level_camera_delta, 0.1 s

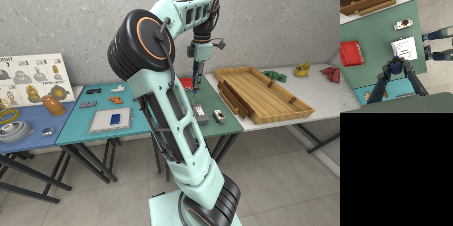R 130 326 538, 4 100 2, 17 1 -99, 31. Base. Camera 549, 0 71 70, 100 0 0

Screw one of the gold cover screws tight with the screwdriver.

R501499499500441500470
